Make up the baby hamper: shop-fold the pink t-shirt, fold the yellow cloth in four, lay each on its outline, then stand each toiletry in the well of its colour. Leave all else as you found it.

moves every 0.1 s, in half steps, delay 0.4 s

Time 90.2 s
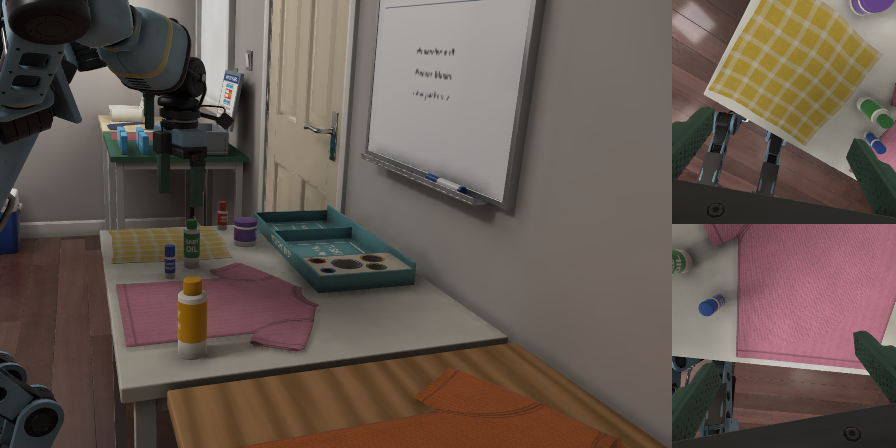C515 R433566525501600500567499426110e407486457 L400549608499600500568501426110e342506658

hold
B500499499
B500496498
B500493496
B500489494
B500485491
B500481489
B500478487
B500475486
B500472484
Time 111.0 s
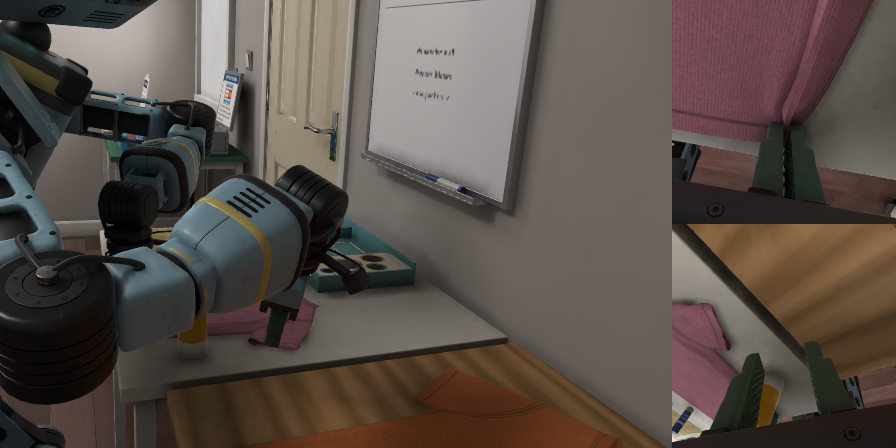C515 R485590445482592535489534407035e446555365 L423615481500600499538500407004e429539556

R493490560496482495500e542484547
R494490555495482493500e537482546
R494490549493484492500e535478545
R494488544493486492500e534472543
R495488540491486493500e532470542
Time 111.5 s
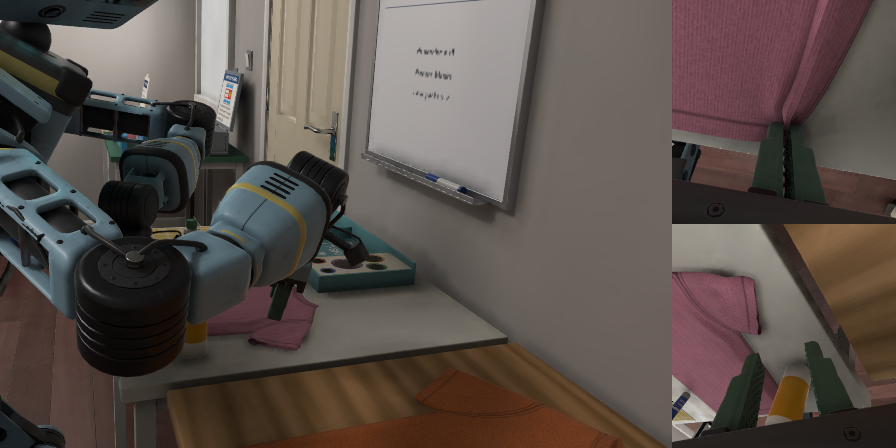C515 R484589461479592532503533406035e458555378 L423615481500600499538500407004e429539556

R495488535490486491500e529466541
R496488531490488489500e524466538
R498490526490488491500e521466535
R501488521490490491500e518466534
R502490518490492491500e516464528
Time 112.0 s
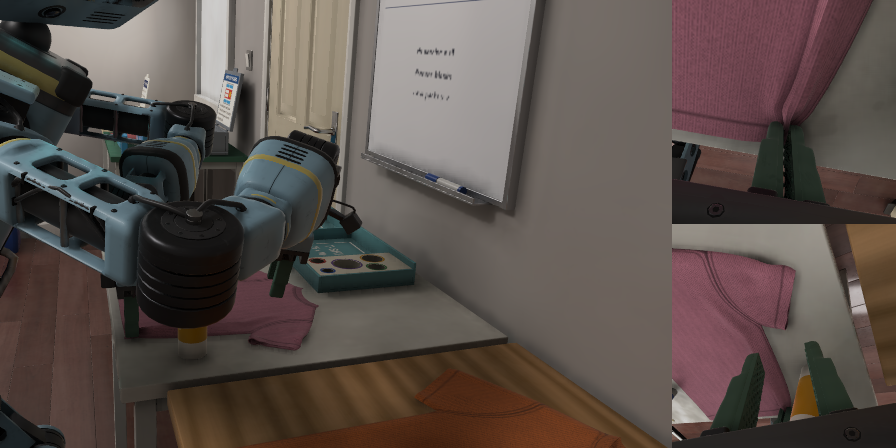C515 R482586475482596521520525405035e468549390 L423615481500600499538500407004e429539556

R501490516490492489500e514466527
R502492512490492491500e511468526
R503492509492494490500e508470523
R505492507493496492500e507474519
R505492507493496492500e506476517
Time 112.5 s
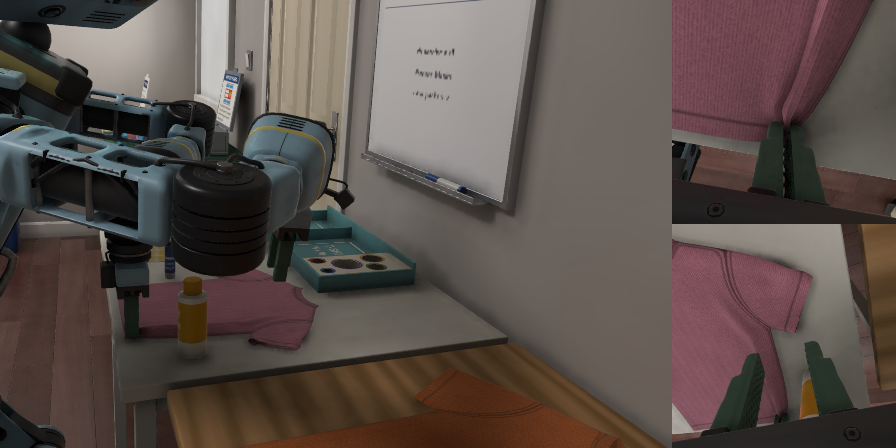C515 R482583482489599511531514406035e474539399 L423615481500600499538500407004e429539556

R504494505494496494500e505478513
R505494502496496495500
R505496502497498497500
R503498501497500497500e501488510
hold
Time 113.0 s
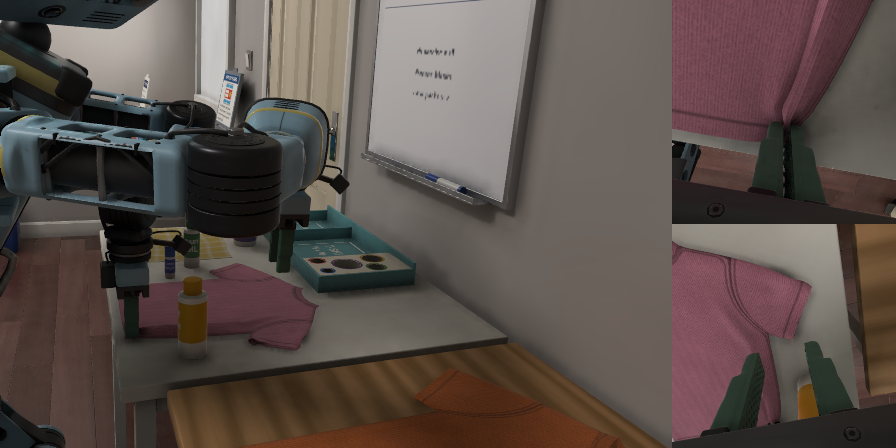C515 R483581484496600503536504407035e476531405 L423615481500600499538500407004e429539556

hold
R500502500
hold
hold
R500506500
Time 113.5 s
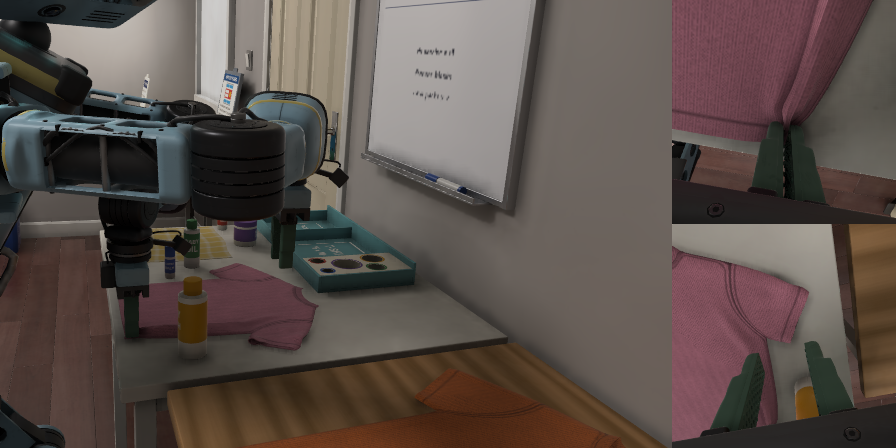C515 R483580484500600500538500407035e477528407 L423615481500600499538499407004e429539556

R500512500
R500522500
R502530499
R502540499
R500546500
R500550500499498498500
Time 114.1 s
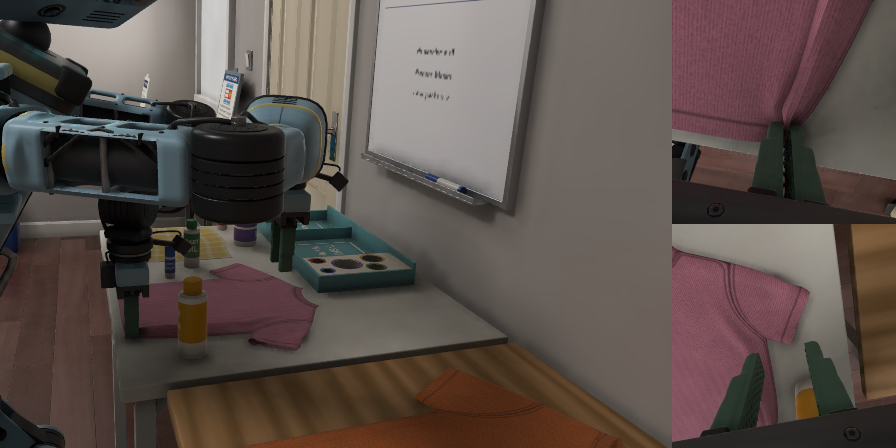C515 R483581484500600500538500407035e477529407 L423615481500600499538500407004e429539556

R500554500
R500556500500500500500e499520504
R500554500
R500550500
R500548500
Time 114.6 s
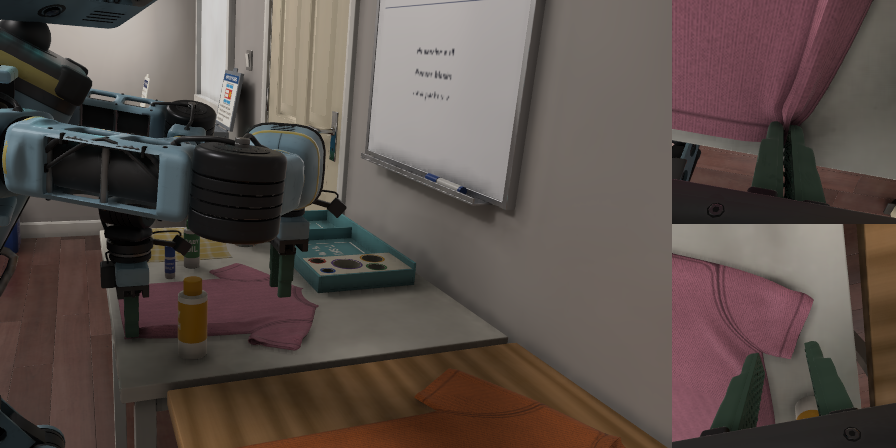C515 R484592484500600500538500408035e476534408 L423615481500600499538500407004e429539556

R500542500
R500536500
R500526500
R500516500
R500506500
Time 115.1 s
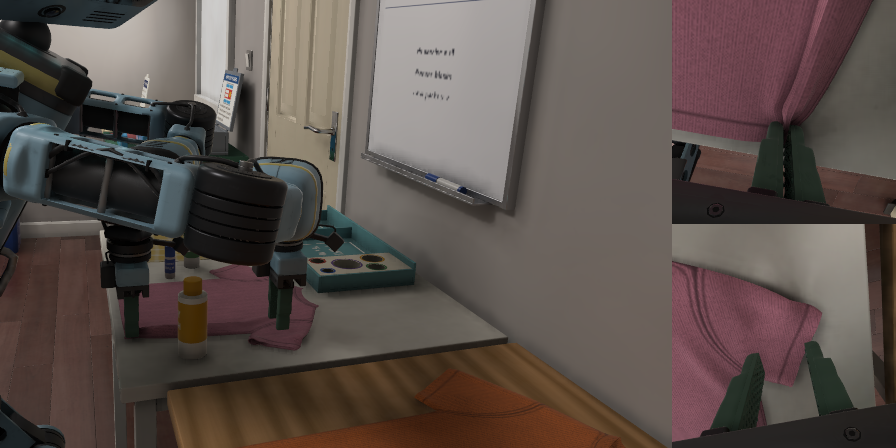C515 R484607484500600500538500408035e476540408 L423615481500600499538500407004e429539556

R500502500
hold
hold
R500502500
R500504500
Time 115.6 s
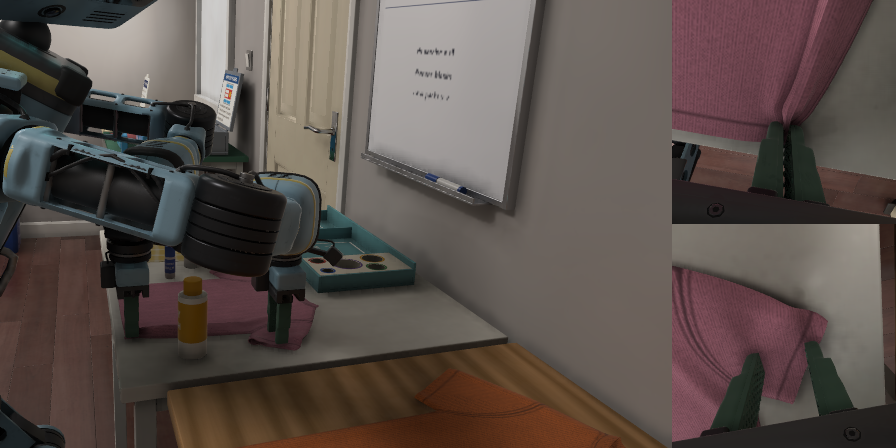C515 R484612484500600500538500408035e476543409 L423615481500600499538500407004e429539556

R500506500
R500506500
R500508500
R502508499
R502506499
R500508500
hold
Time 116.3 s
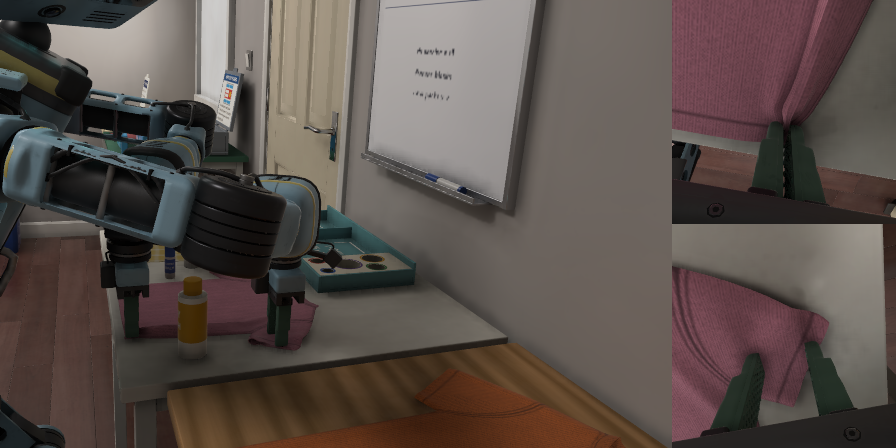C515 R483613484500600500538500408035e476544409 L423615481500600499538500407004e429539556

R500506500
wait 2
R500506500500500500496
R499506503
R499506504500500500496
R499506504
R497506503501500502496
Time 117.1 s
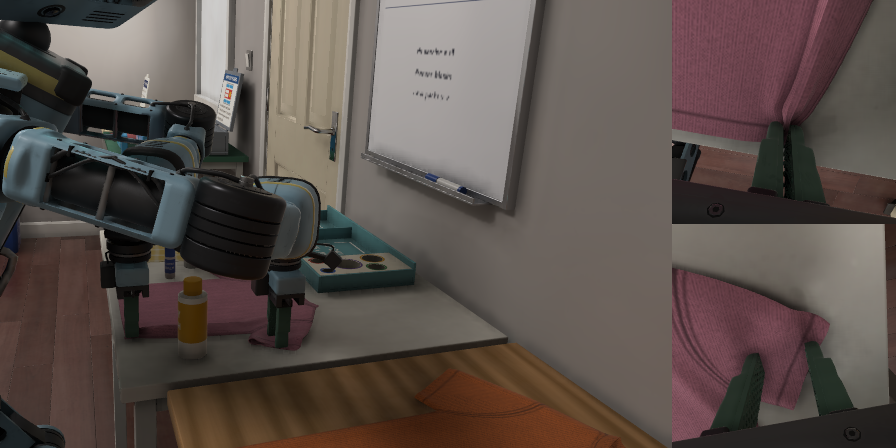C515 R484614484500600500538499408035e475545409 L423615481500600499538500407004e429539556

R497506503
R497506503501500502497
R498506505
R498506505500500500496
R498506505
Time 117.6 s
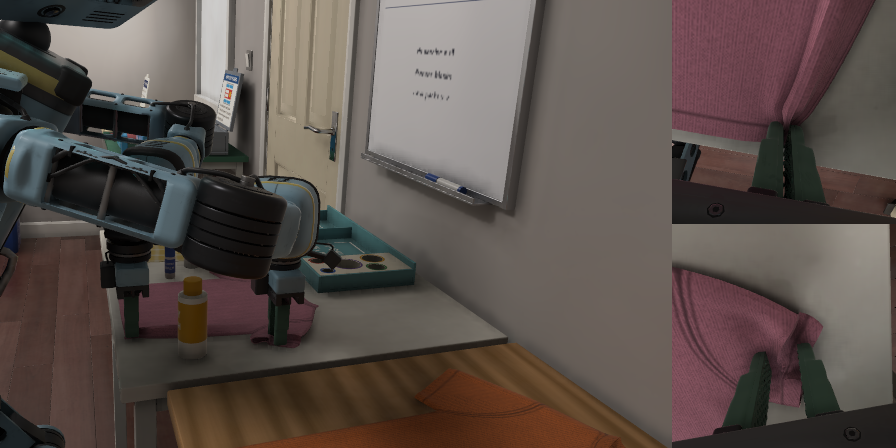C515 R483614485501600499538499408024e476545410 L423615481500600499538500407004e429539556

R497506503500500500496
R497506503
R497506503501500502497
R498506505
R498506505500500500497
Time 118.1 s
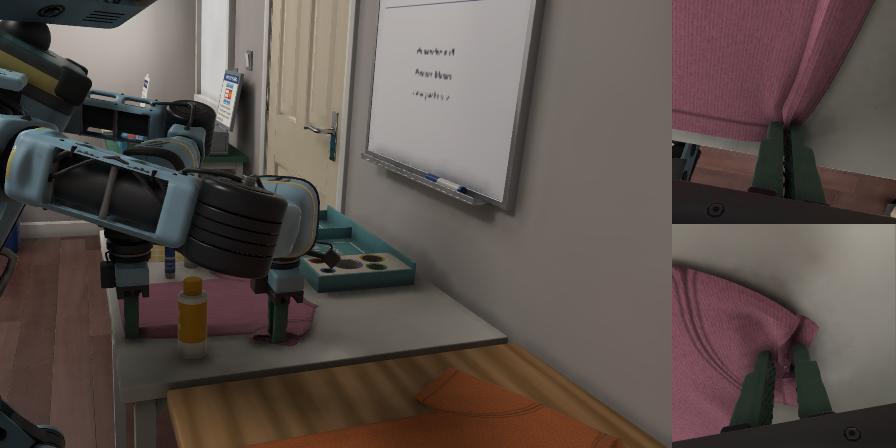C515 R483614486501600499538499408017e476545411 L423615481500600499538500407004e429539556

R498506505
R497506503501500502497
R499506503
R499506503
hold
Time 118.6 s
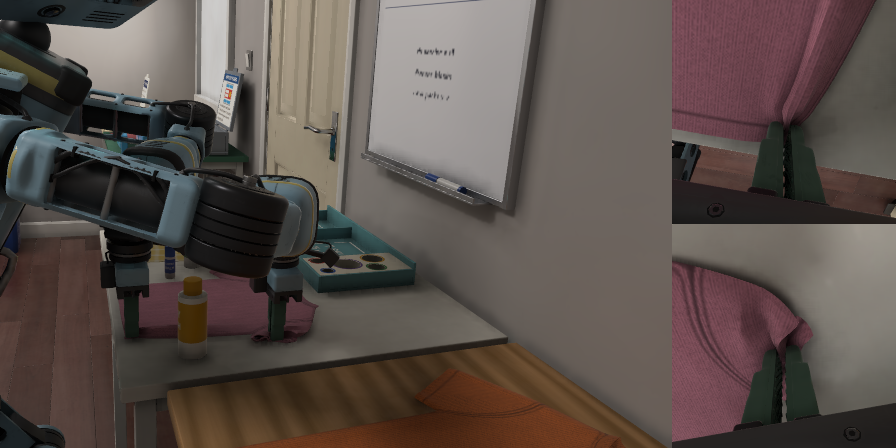C515 R483614487501600499538499408006e476545412 L423615481500600499538500407004e429539556

hold
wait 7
R499504503497500499500 L500504500497500499500
R499498503495500498500 L500502500495500498500
R498490505493498498500 L501500502493500498500
R496482508493498498500 L499498503493500498500
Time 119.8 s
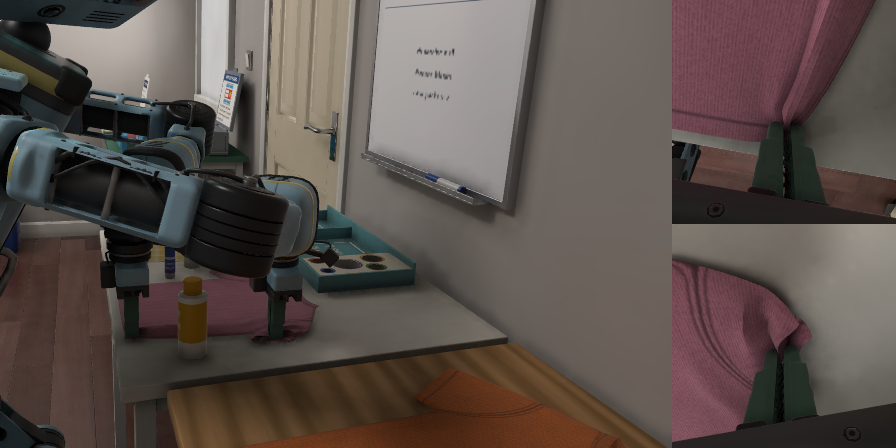C515 R482614488500600500538500408004e476545412 L423615481500600499538500407004e429539556

R495478510494500496500 L499494503494500496500
R496476512494500496500 L499492503494500496500
R494474515492500496500 L499492503492500496500
R493476517490500497500 L499490503490500497500
R492476520490500497500 L498490505490498497500
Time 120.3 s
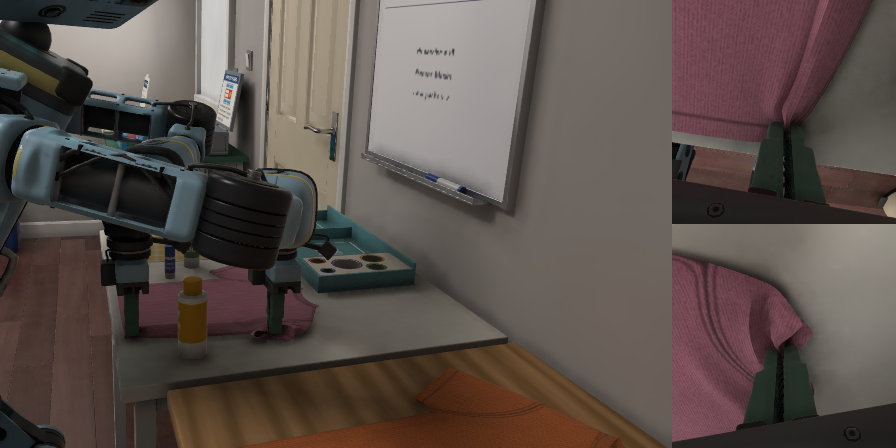C515 R482611489502600495538494408003e477544416 L422614482502600495537495407003e428539559

R491476522490500497500 L498490507490500497500
R489478523490500495500 L498490507490500495500
R490480525490500495500 L498492505490500495500
R490482527490500497500 L496492508490500495500
R488484527490500497500 L496492508490500497500
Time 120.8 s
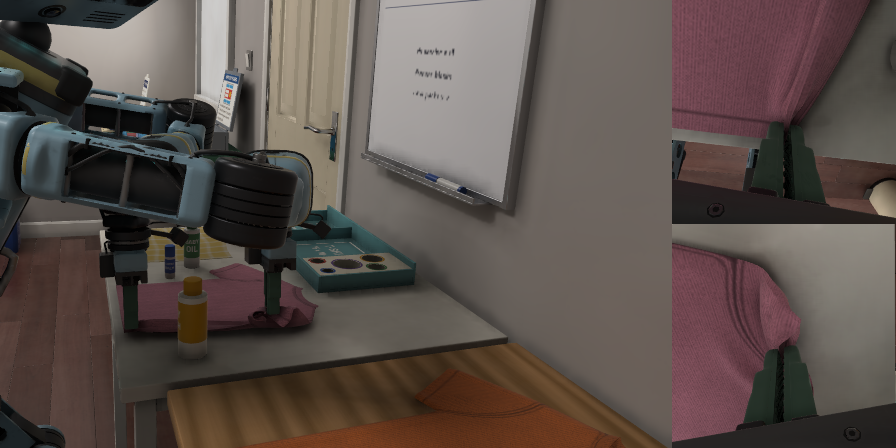C515 R480604493506599487538486408003e478541423 L422612483505599487538486408003e427539564

R486486528490500495500 L496494508490500497500
R487488530490500495500 L496494508490500497500
R487492530490498497500e492488551 L496494508490500495500
R487494530490500497500 L497496510490500495500
R487496530490500495500 L495498510490500497500
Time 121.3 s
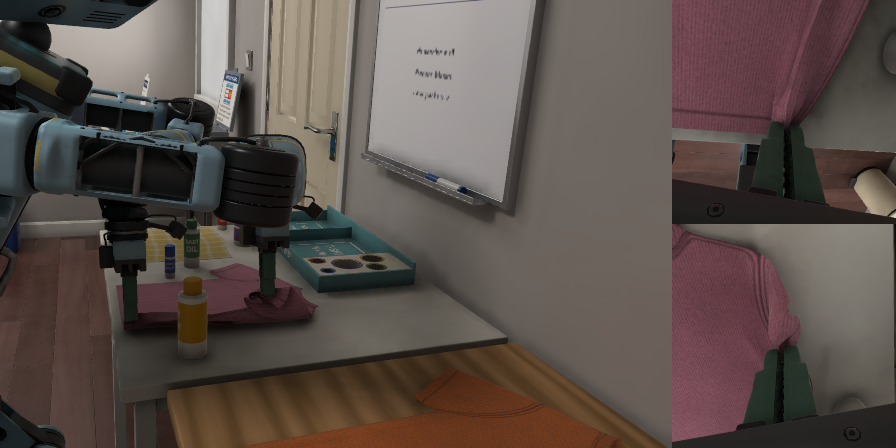C515 R477599500509597478537477410003e478538435 L421609485509597478537477410003e425539571

R488500532490500495500 L495498510490500497500
R487502530490500497500e484488552 L496498508490500495500e486502526
R487504530490500497500e481478555 L496498508490500495500
R487504530490498495500e480484551 L497500510490500497500
R486510528490498495500e478500548 L496502508490500497500
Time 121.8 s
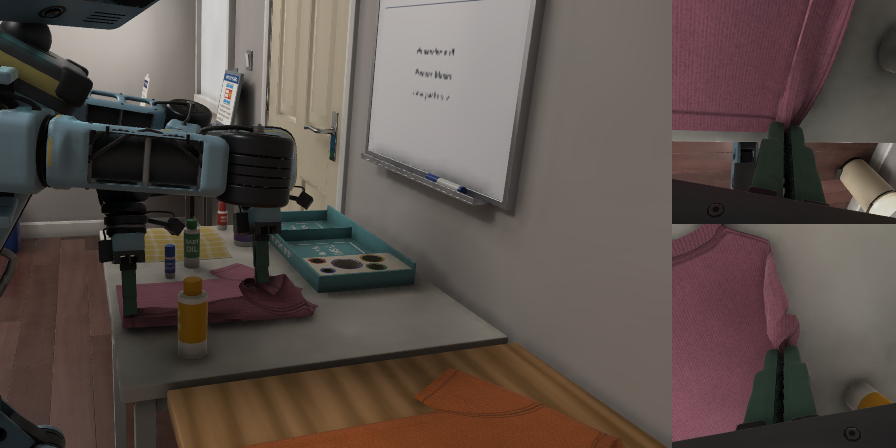C515 R473597509513594469536467413003e475536448 L420608487512595470536467412003e422540579

R488512525490500497500 L498502507490500495500
R490514525490500497500 L498502507490500495500
R490518525490500495500e473502545 L496504508490500497500
R489520523492500494500e472494548 L498504505490500497500
R490520520492500494500e472500541 L498504505490500495500
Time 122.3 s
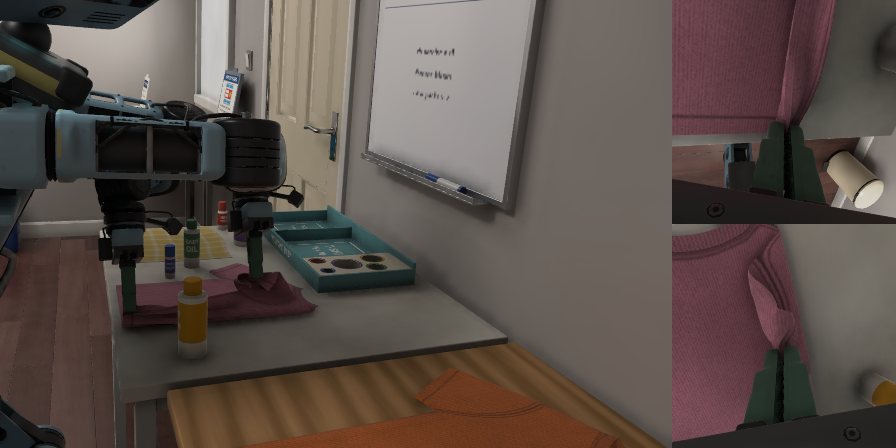C515 R470599516516591462535458416003e470533462 L419608489515591462535459416003e417542586

R493520517490500497500e471510540 L498506505490500495500
R494522515492500496500 L499508503492500496500
R496522512492500496500 L499508503493500498500
R495522510493498498500 L501506502493498498500
R497520510495498498500 L501506502492498496500
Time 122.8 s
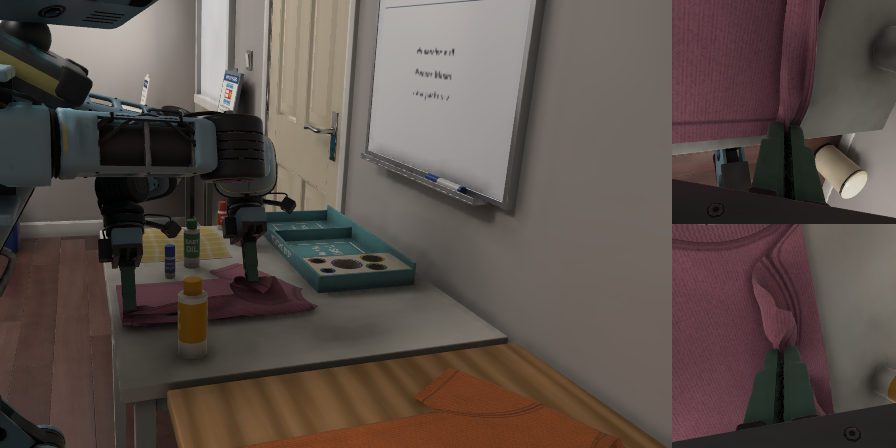C515 R468604523520586453533449420003e463534474 L419609491519586453533449420003e412546592

R498516507495500498500 L500504500494500496500
R497510503495500498500 L500504500495500498500
R498504501495500498500 L500502500496500499500
hold
hold
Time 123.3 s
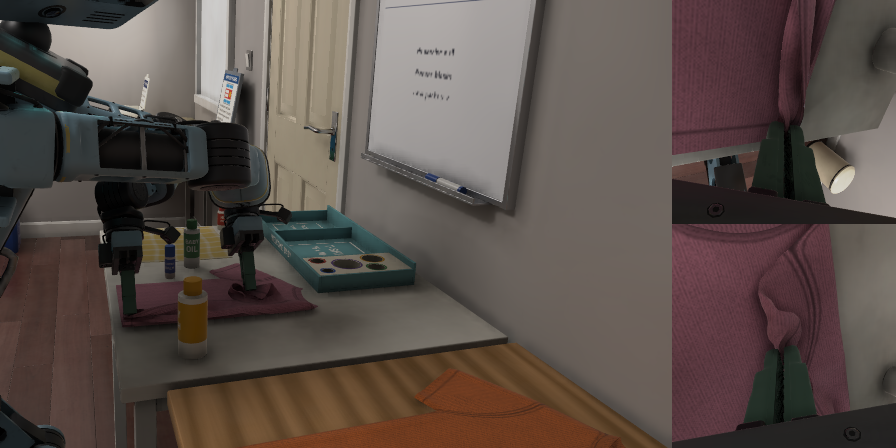C515 R467609526522582448532443424003e457539481 L419611491522582448532443424003e408550596

R502500499500500500510 L501500497500500500510
R501500497500500500508 L501498497500500500508
R501498496 L501496496
R502496495500500500505 L502496495500500500506
R502496495 L502496495
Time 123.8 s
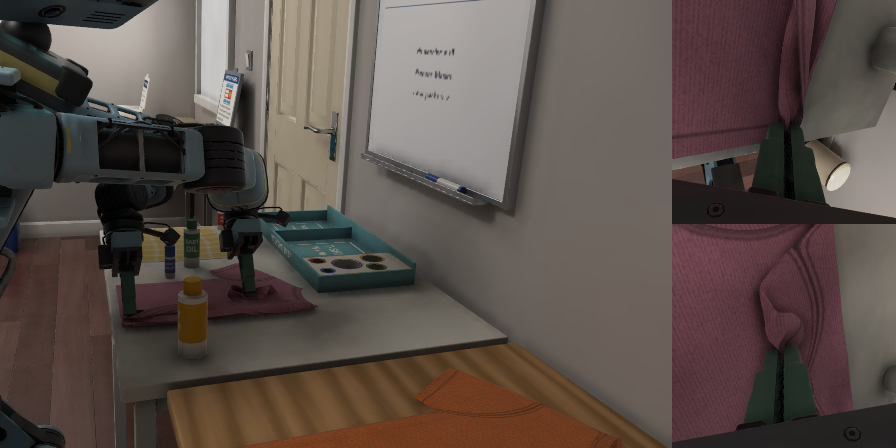C515 R466610526523581446531441426003e455540483 L419611491522581446531441425003e406552597

R501496497
R499498503505500502500
R496500508512500504500 L499500504
R496500512515502506500 L497500510
R493500517513500506500 L494500513
